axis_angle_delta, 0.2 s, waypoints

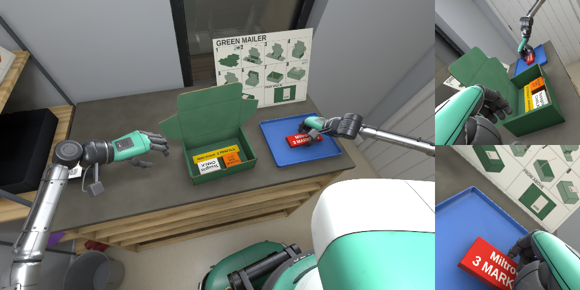R 475 -334 19, 0 0 -100, 99 -11 0, 30, tips 15 15 125, 15 76 125, 6 44 72, -10 40 64, -22 39 57. L 515 231 153, 6 -34 -94, -17 92 -34, 43, tips 15 -18 124, 21 -76 125, 4 -76 125, -12 -76 121, -27 -78 110. Base. Camera 175 176 679, 51 -21 -84, -38 -93 1

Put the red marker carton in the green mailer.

right position: 0.0 0.0 0.7; rotation: 0.03 1.00 0.03 0.1; gripper: 1.4; thumb: 0.0 1.1 -0.2; index: 0.1 -1.1 -0.2; middle: 0.0 0.0 -0.3; ring: 0.0 0.0 -0.3; little: 0.1 0.0 -0.1
left position: 0.0 0.0 0.0; gripper: 4.3; thumb: 0.0 -0.1 0.0; middle: 0.0 0.0 0.0; ring: 0.0 -0.1 0.0; little: 0.0 0.1 0.0
base: 0.0 0.0 0.0
